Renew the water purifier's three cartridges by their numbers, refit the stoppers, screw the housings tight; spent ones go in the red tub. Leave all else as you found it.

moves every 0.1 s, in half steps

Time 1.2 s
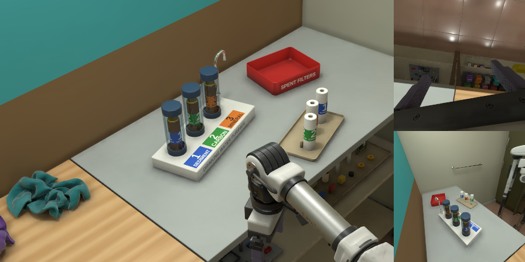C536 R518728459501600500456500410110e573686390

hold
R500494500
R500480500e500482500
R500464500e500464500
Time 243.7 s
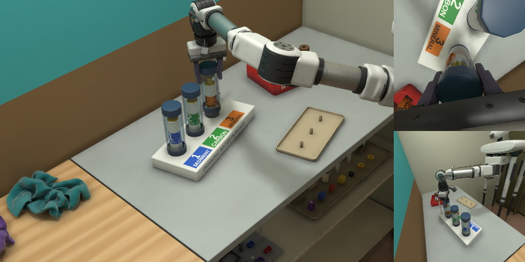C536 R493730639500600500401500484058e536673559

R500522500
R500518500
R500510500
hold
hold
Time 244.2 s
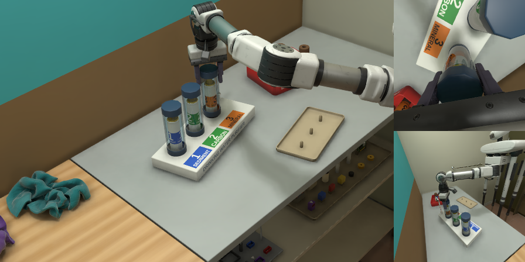C536 R493733639500600500401500484058e535674559

R500506500500542500500
R500506500498586501500e495520498
R499506498498606501500
R499506498498608501500
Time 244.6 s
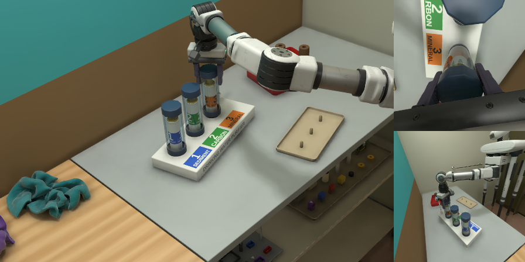C536 R493733639500600500405500532058e535677558

R499506498498608501500
R499506498499608503500
R499506498499608503500
R499506498499608503500
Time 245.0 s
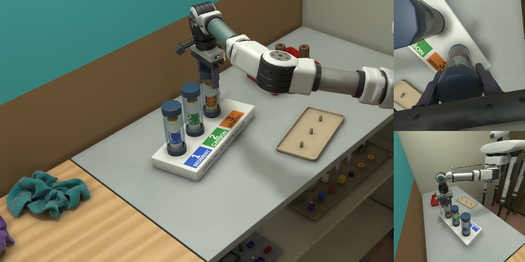C536 R493733639501600500455500589058e534679559

R499506498499608503500
R499506498500608504500
R499506498500608504500
R499506498501608502500
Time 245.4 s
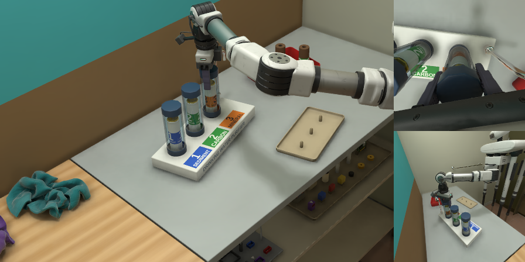C536 R493733639501600500530500595058e534681559

R499506498501608502500
R500504496501608502500
R498504496501608502500
R498504496501608502500
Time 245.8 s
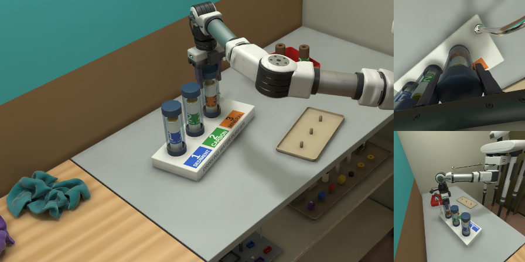C536 R493734639501600499588499547058e534682559

R498504496501608502500
R498504496502608504500
R498504496502608504500
R498504496502608504500
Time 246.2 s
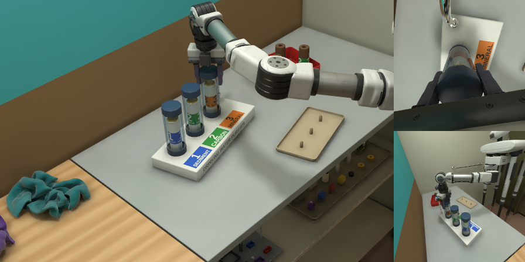C536 R493734639501600499596499471058e534683559

R498504496502608504500
R496504497502608504500
R496504497502608504500
R496504497504608503500
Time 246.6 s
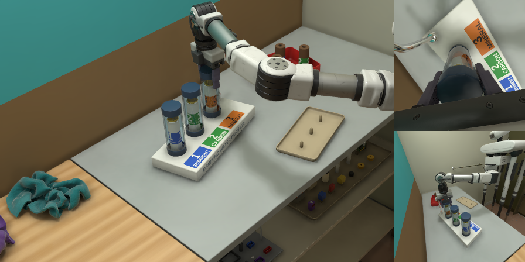C536 R493734639501600499547499412058e533684559

R496504497504608503500
R496504497503608501500
R496502497503608501500
R496502497503608501500
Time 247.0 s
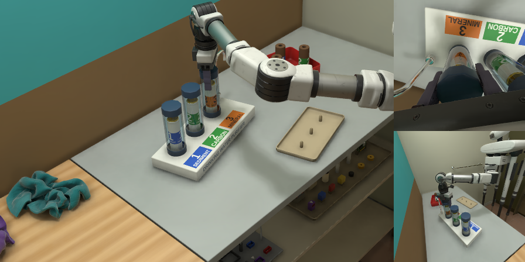C536 R493734639500600499481499402058e533685559

R496502497503608501500
R497502499503600501500
R497502499503564501500
R497502499503526501500
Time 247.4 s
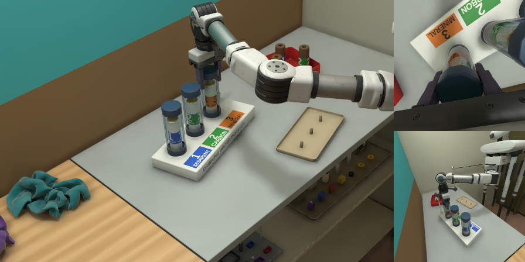C536 R493734639500600499419499441058e533686559

hold
hold
R500500500500500500500
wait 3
R500500500500500500512
hold
hold
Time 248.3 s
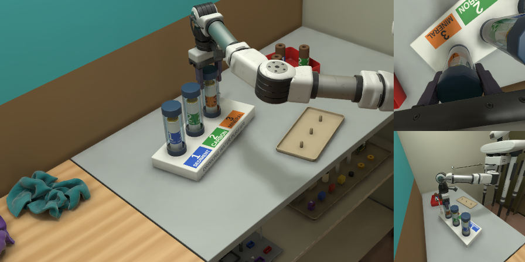C536 R493734639500600499418499443058e533686559

hold
R500500500500496500500
R500502500502462499500
R497502499502420499500
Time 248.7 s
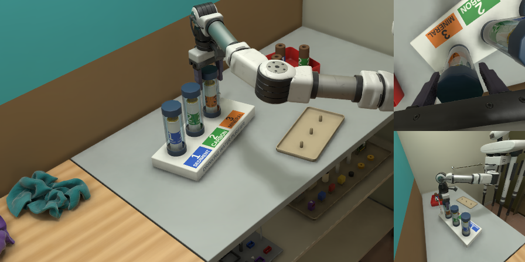C536 R493734639500600499424500435070e533686559

R497502499502394499500
R500500500502386499500
R500500500500386500500
R500500500500386500500
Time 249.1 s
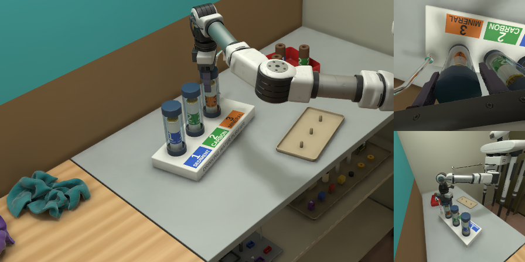C536 R493734638500600500494500400070e533685558

R500500500502386499500
R500500500502386499500
R500500500501386497500
R500500500499384498500
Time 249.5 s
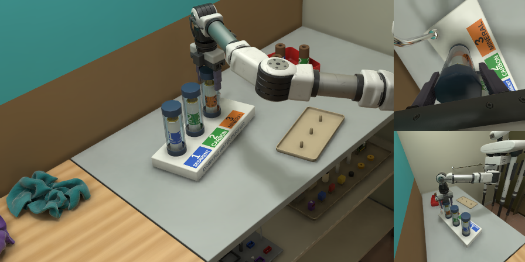C536 R493734638500600500570500428070e533684558

R500500500500384500500
R501500502500386500500
R500500500502386499500
R500500500502386499500
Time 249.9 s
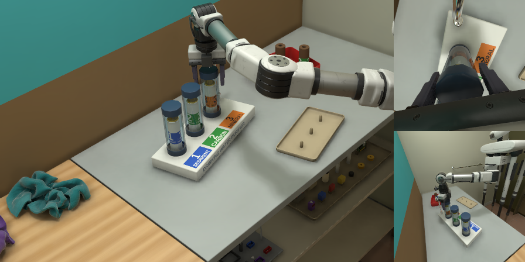C536 R493735639500600500600500504070e534682558

R500498500500386500500
R500498500500386500500
R500500500502386499500
R500502500502386499500
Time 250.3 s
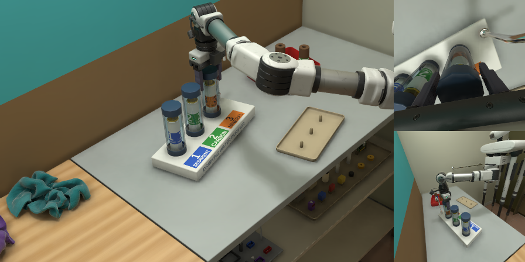C536 R493734639500600500564500576070e534680558

R500500500500386500500
R500500500499386498500e503494501
R500500500502386499500
R500500500502386499500
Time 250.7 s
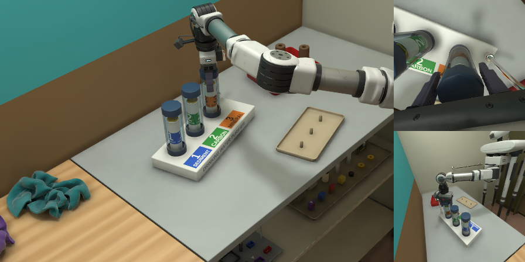C536 R493734638500600500487500599070e535678558

R500500500500386500500
R500500500499386498500
R501500502502386499500
R501500502502386499500
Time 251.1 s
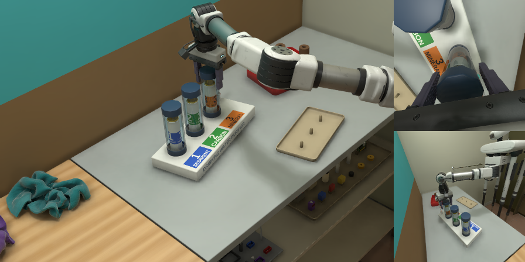C536 R493734638500600500424500565070e535675558

R500500500500386500500
R500498500499388498500
R500500500501422497500
R500500500500466500500
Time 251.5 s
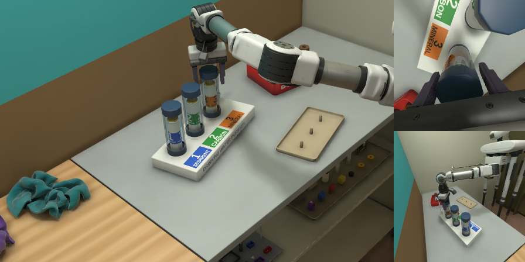C536 R493734639500600500401500487070e536673559

R499500498e499504498
hold
hold
R500500500500502500460
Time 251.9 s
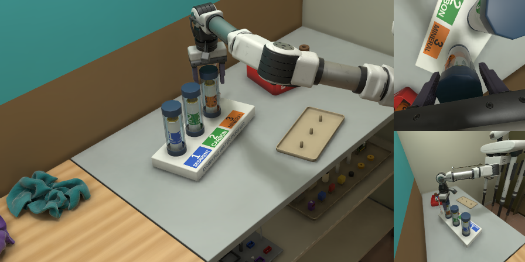C536 R493734638500600499401500484070e536673559

R500500500500502500460
R500500500500500500460
hold
R498500501500500500490
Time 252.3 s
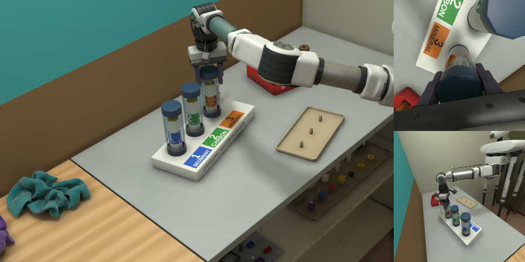C536 R493734638500600499401500484058e536673559

R498500501500500500490
R498500501500502500490
R498500501500538500500
R498500501500582500500
R500500500500608500500
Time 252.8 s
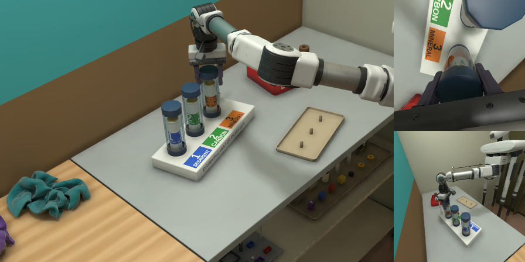C536 R493734638500600500401500512058e536674559

R500500500500614500500
R500500500500616500500
R500500500501614502500
R500500500501614502500
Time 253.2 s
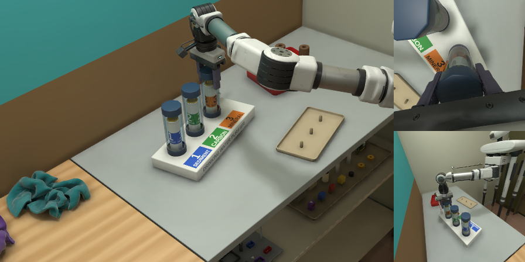C536 R493735639500600500434500575058e535677559

R500500500499614503500
R500500500499614503500
R499500498501614502500
R499500498501616502500
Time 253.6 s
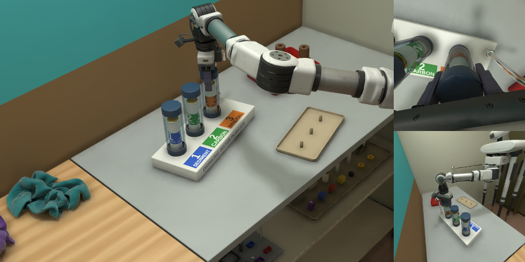C536 R493735639500600500511500599058e534679559

R499502498501616502500
R501502497501614502500
R499502498501614502500
R499502498501614502500
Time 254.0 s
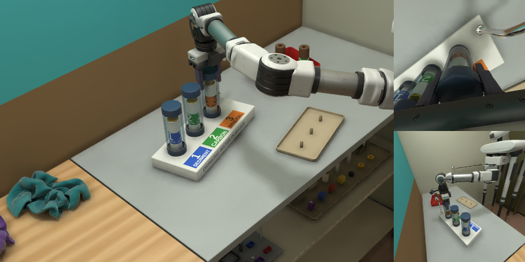C536 R493735639501600500581500558058e534681559

R498502496501614502500
R498502496501614502500
R498502496501614502500
R498502496501614502500
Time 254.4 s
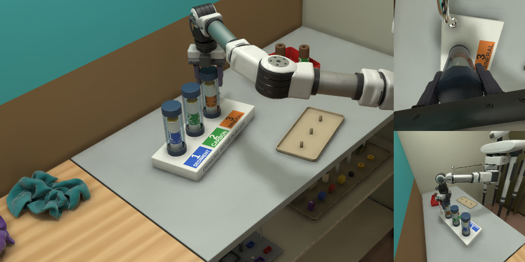C536 R493735639501600499595499469058e534683559

R498502496502614504500
R498502496502614504500
R496502497502614504500
R496502497502614504500
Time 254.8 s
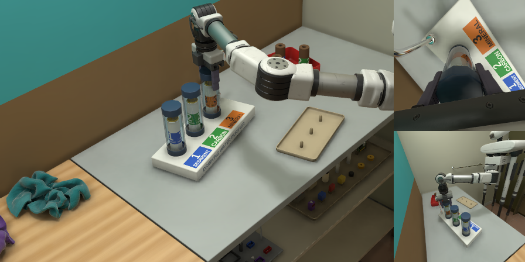C536 R493735639501600499541499409058e533684559

R496502497503614501500
R496502497503614501500
R496502497503614501500
R497502499503614501500
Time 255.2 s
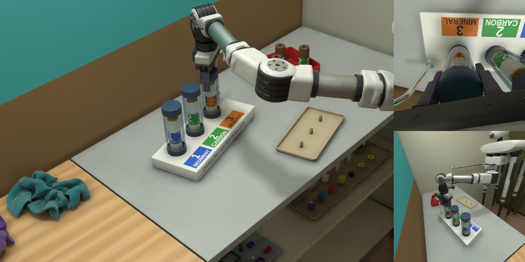C536 R493735639500600499470499405058e533685559

R497502499503612501500
R497502499503578501500
hold
R497500499503506501500
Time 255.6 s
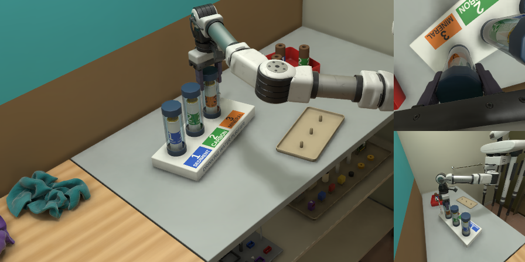C536 R493735639500600499418499443058e533686559

hold
R497500499503500501512
hold
hold
hold
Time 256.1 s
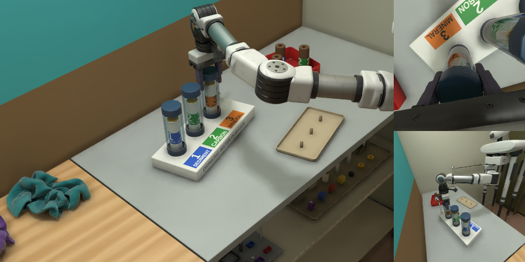C536 R493735639500600499418499443058e533686559

hold
hold
R501500502500498500500
R500500500500468500500
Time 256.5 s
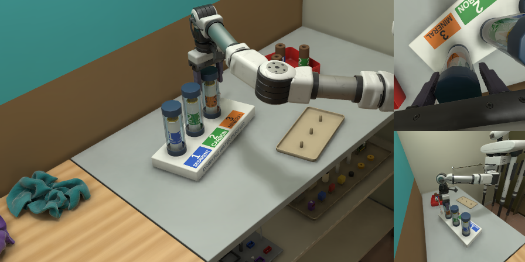C536 R493735638500600500418500443070e533686558

R500500500502432499500
R500500500502410499500
R500500500499406498500
R500500500499436498500
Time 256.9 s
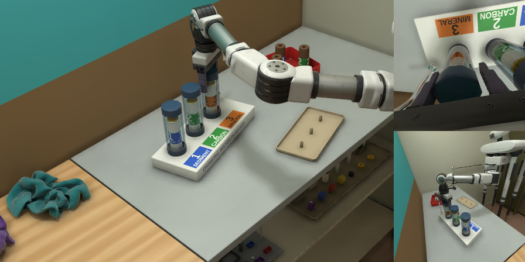C536 R493735638500600500462500407070e533685558

R500500500500472500500
hold
hold
R500500500500502500460
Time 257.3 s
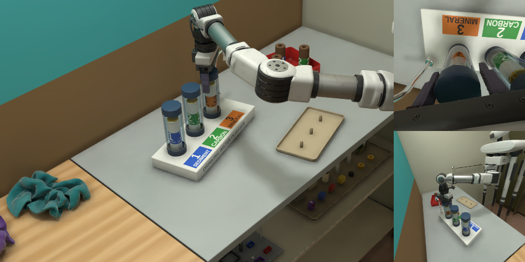C536 R493735638500600500474500403070e533685558

R500500500500502500460
R500500500500500500460
hold
R501500497500500500460
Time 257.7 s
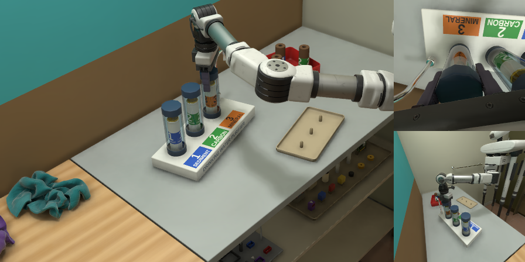C536 R493735639500600500474500404058e533685558

R501500497500500500490
R499500498500502500490
R499500498500532500490
R501502497500570500500
R501502497498570501500
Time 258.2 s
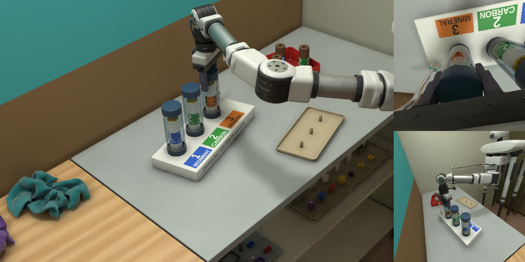C536 R493735639500600500452500412058e533685558

R500502496498548501500
R498500496498526501500
hold
hold
R500500500500500500500
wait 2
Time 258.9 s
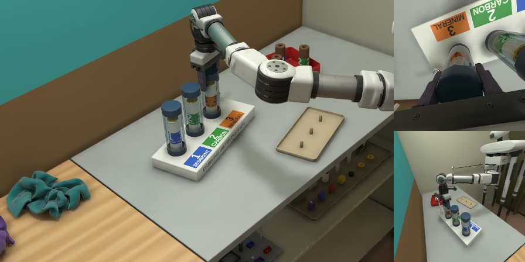C536 R493735639500600500438500422058e533685558

hold
hold
R499500498500504500500
R499500498500508500500
hold
R500500500500510500500
hold
hold
R499500498500508500520
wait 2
R500500500500508500500
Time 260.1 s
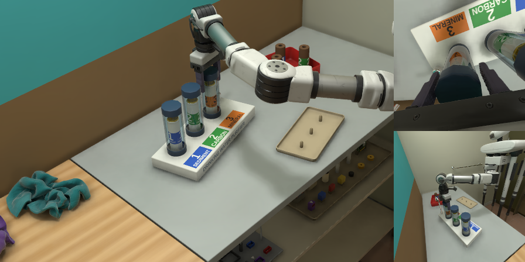C536 R493735639500600500437500423078e533685558

hold
hold
hold
hold
R500486500
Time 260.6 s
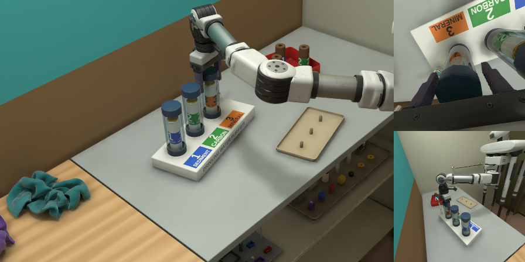C536 R493735639500600500435500424078e533686558

R500468500
R500438500
R504416498
R513406491
